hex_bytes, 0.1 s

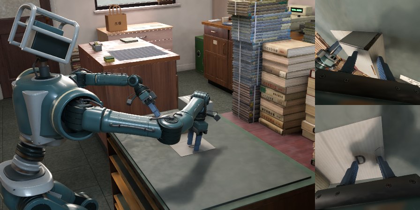R 115 698 1405, -17 98 -3, 38 4 -92, 51. L -30 645 1634, 52 72 -47, 16 46 88, 50. Base. Camera 726, -2 34 94, 100 5 0

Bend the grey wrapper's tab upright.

7F68007D87F980680B3208008008008008008008C6800800800
